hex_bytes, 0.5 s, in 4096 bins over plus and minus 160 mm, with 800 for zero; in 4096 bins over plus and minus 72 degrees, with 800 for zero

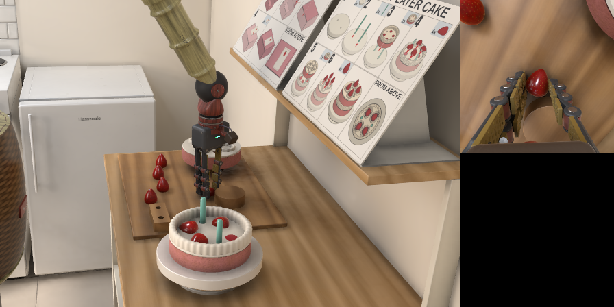R -26 693 1439, 1 100 1, 71 -1 70, 33. Base. Camera 1611, 2 38 92, 100 -4 0

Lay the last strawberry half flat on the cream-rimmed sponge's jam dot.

6FC74A3908048078FBC64800800800
